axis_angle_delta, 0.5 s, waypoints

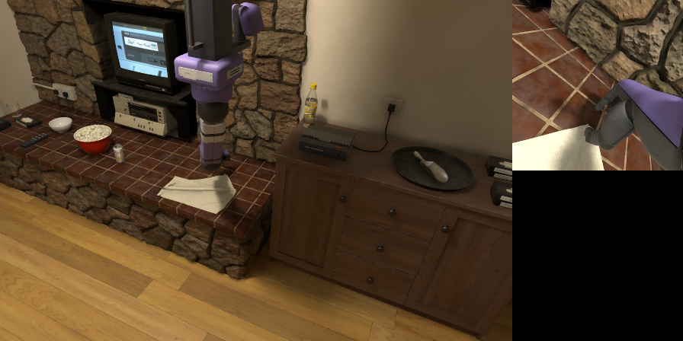R 501 291 79, -3 0 -100, 100 5 -3, 21, tips 15 20 122, 15 75 123, 6 36 87, -9 32 79, -18 32 70. Base. Camera -991 -652 1241, 75 35 -56, 45 -89 3

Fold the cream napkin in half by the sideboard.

position: -0.1 0.2 0.0; rotation: 0.19 -0.42 -0.89 0.3; gripper: 2.1; thumb: 0.0 0.0 0.0; index: 0.0 0.1 0.0; middle: 0.0 0.0 0.0; ring: 0.0 0.0 -0.1; little: 0.0 0.0 0.1
base: 0.0 -2.7 0.0
